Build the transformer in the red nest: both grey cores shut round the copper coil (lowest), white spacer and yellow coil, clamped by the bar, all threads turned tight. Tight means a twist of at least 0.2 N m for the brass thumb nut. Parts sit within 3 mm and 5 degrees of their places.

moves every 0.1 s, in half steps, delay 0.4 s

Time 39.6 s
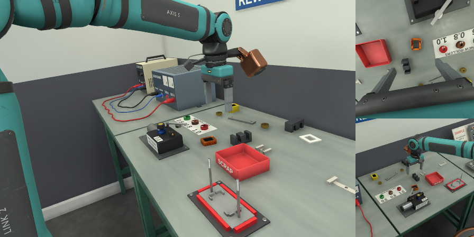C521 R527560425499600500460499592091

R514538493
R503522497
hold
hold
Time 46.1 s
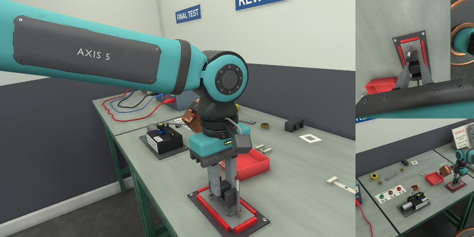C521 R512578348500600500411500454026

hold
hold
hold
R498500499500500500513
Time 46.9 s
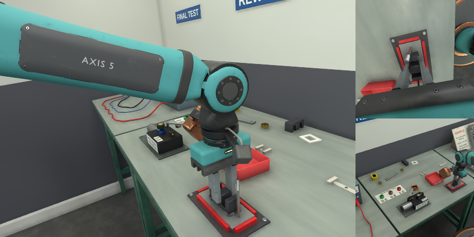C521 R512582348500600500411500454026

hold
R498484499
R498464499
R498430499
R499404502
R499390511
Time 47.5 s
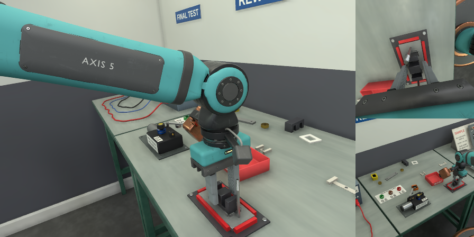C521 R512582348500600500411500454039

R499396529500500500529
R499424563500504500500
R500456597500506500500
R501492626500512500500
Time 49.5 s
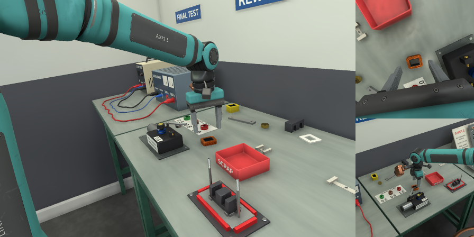C521 R514578425500600499402500479068

hold
hold
hold
R500508500
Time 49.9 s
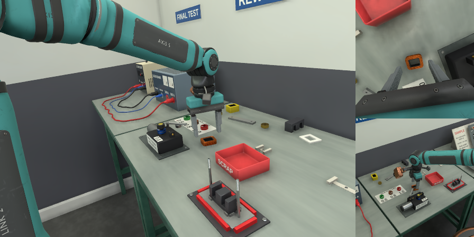C521 R514581426500600500402500479068

R500518500500500500491
R500530498
R500534498
R498530498
R498522498
hold
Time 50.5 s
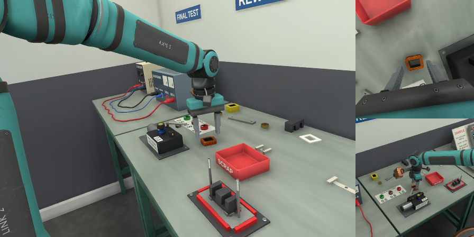C521 R514583426500600500402500479059

hold
hold
R498498500500500500491
hold
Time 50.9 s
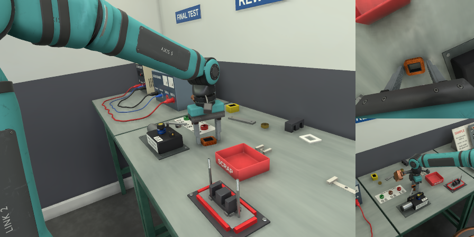C521 R514588426500600500402500479059

R500498500500500500491
R500498498
hold
hold
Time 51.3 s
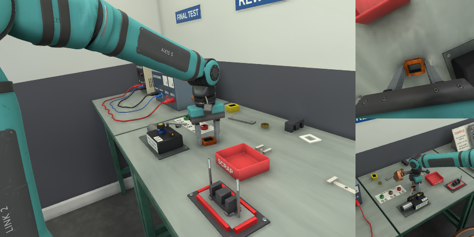C521 R514588426500600500402500479050

R498498498500500500491
R498496498
R498484498
R499466496
R499440477
R499420451500498498500
R497414411500494500500
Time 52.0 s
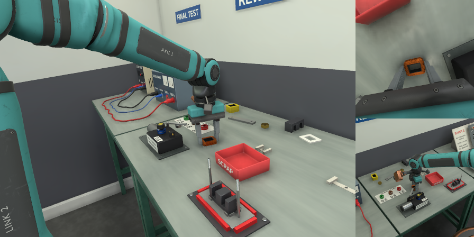C521 R514588426500600500402500479048

R496418378500490500500
R496432357500486500500
R496440349500484500500
R496448344498482499500
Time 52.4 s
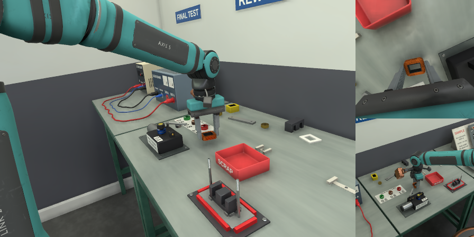C521 R514581423500600500402500478048

R496450343498482499500
R494452341498482499500
R494452343498482499500
R495456350498484499500
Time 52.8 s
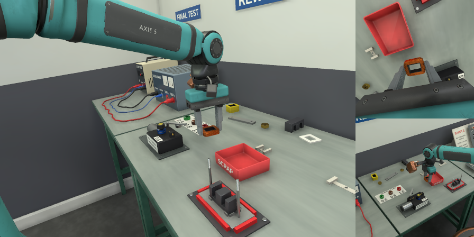C521 R513568401500600501404500471048

R495464360496486498500
R497486377
R497510397497494501500
R498544430
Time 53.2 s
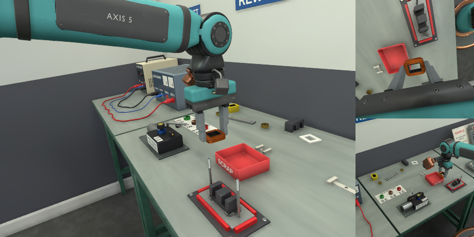C521 R513560374500600501408501461048

R497572461
R500582482
R499574493
R499554497
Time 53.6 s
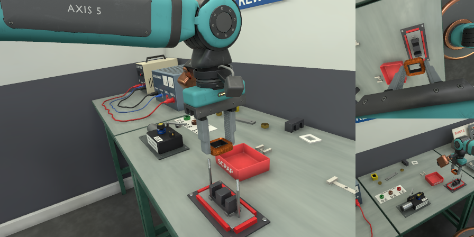C521 R512557353500600501410501455048

R498534499
hold
R498506499
R498500499
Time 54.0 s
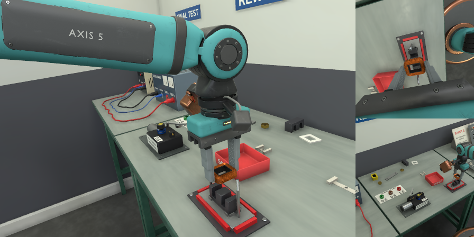C521 R512569348500600500411499455048

hold
hold
R498504499
R498510499
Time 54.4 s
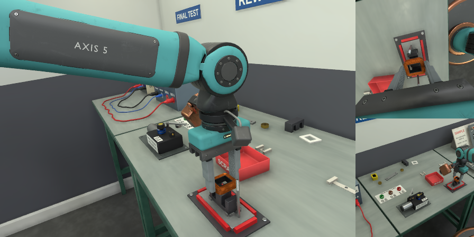C521 R512574348500600500411500455048

R500516500
R498516499
R498518499
R498520499
R500524500
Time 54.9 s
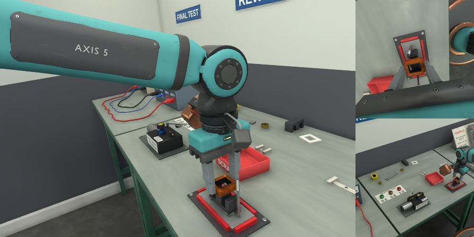C521 R512575348500600500411500455048

R500524500
R498520499
R498514499
hold
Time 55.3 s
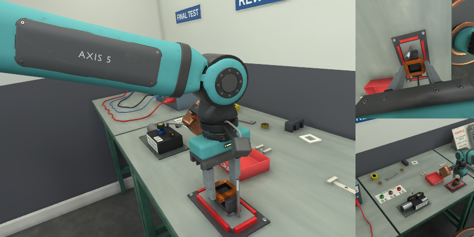C521 R512579348500600500411500455048

R498502499
hold
hold
R498500499500500500513
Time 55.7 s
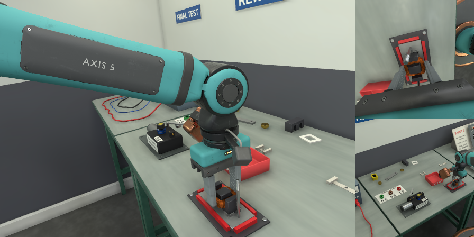C521 R512583348500600500411500455048

hold
hold
hold
hold
hold
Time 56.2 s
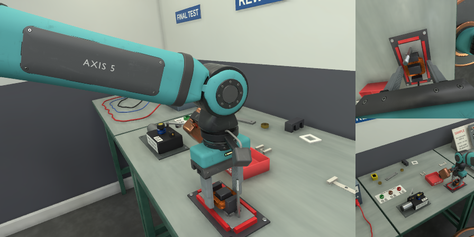C521 R512583348500600500411500455061

R498482499
R498462499
R500430500
R503406504
R517400515501498498500
R537412532500492500508
R571446559498480499500
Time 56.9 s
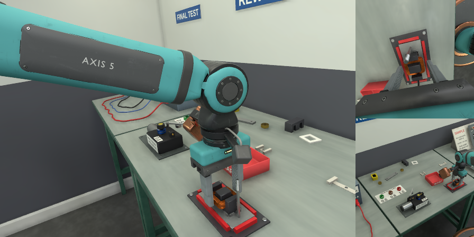C521 R512581348500600500411500455061

R600476580496464498500
R619502595497448498500
R625514601498436496500
R627520604496428495500
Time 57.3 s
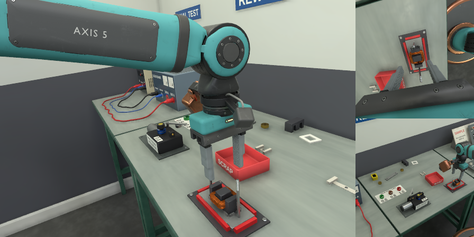C521 R515565350501600500411500454067

R627520605497426494500
R627520605498424494500
R627520604498424494500
R627520603499424494500
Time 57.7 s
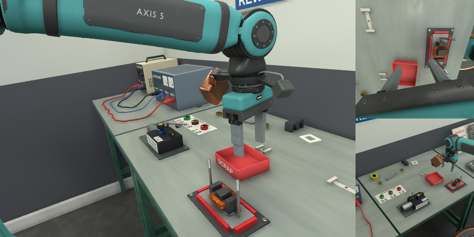C521 R533564365501600498427500432069

R626520604500426494500
R625524601500430492500
R621526598501436492500
R608532588500450494500
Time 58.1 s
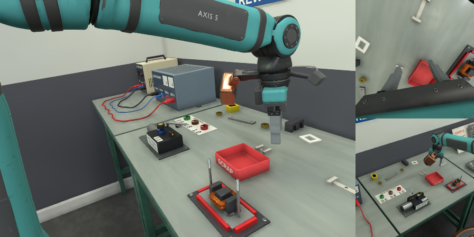C521 R555567383505600498463500407069

R592536576500466496500
R568544558500482498500
R546546540
R523540521
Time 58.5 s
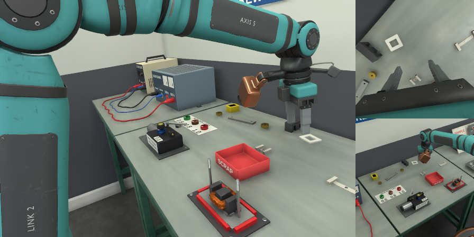C521 R577572400509600500504500400069

R510528509501498498500
R501514502
hold
hold
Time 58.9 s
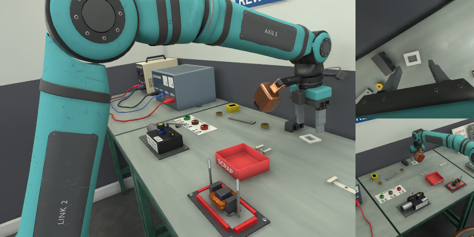C521 R590579411510600502520500402069

hold
R498498499
hold
R498502499
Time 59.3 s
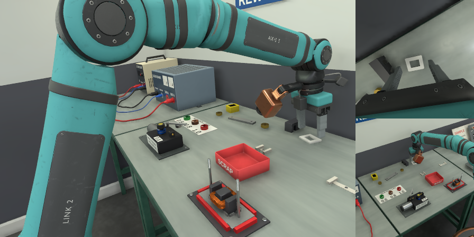C521 R592583412510599502520500402069

R498508499
R498516501500500500493
R498524501
R498524501
R498520499500500500496
R498510499
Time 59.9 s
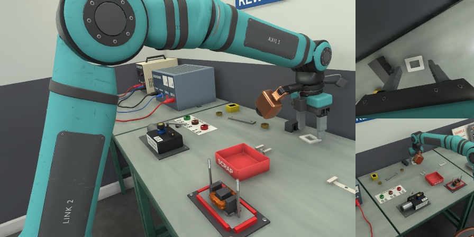C521 R592584412510599502520500402069

R498504499
hold
R498498499500500500493
hold
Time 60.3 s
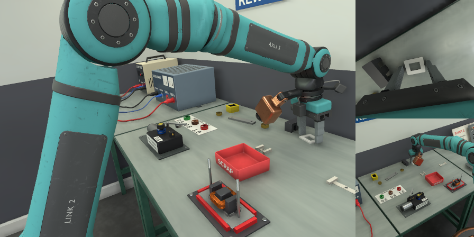C521 R592588412510599502520500402058

R498496499500500500493
hold
R498498499501500498493
hold
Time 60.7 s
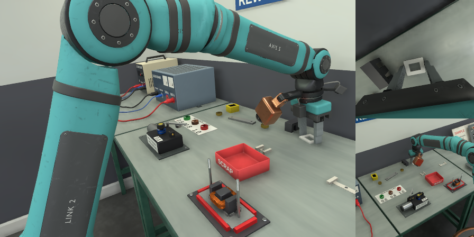C521 R592589412510599502520500402051

hold
hold
R498482499
R494466498
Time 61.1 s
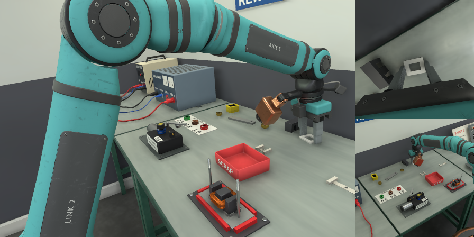C521 R592589412510599502520500402048

R479442486500502500500
R459428469500506500500
R429426444500518500500
R403434423500532500500
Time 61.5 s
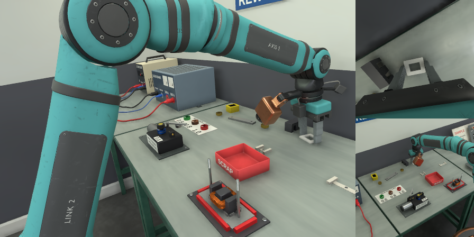C521 R592588412511599502520500402048

R385450407500550500500
R377460400500562502500
R374468398500570502500
R375470399500572502500
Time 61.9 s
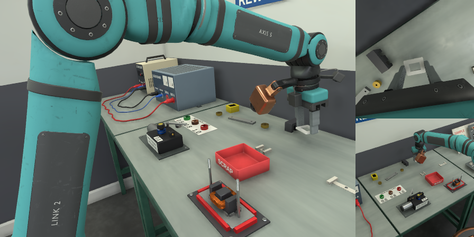C521 R584577406511599502515500401048

R373472400500572500500
R372472398500572500500
R373472399500574500500
R374472397501574502500
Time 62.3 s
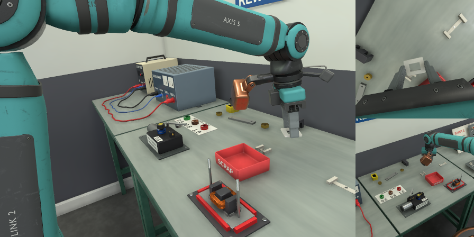C521 R564570390511599498479500402048

R374472398499572503500
R377474401498566501500
R383480406499554501500
R394490414499540501500
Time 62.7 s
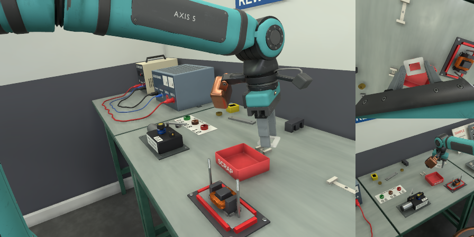C521 R543566373509599494440501420048

R416512432500526500500
R438536450
R462554471
R481558486
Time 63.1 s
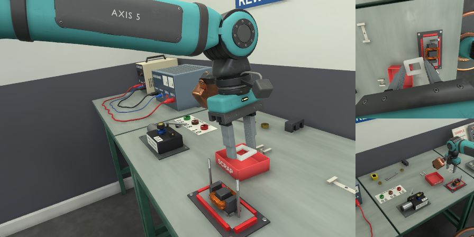C521 R523562356506599491415501447048

R493548496
R498534499
R498518499500500500500
hold
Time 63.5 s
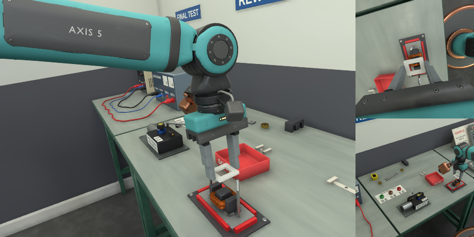C521 R513568348505599491411501455048

hold
hold
R500504500
R500510500
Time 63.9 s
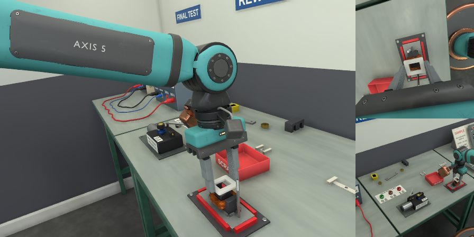C521 R512574348505599491411500455048

R498514499
R498516499
R498516499
R499516497
R498514499
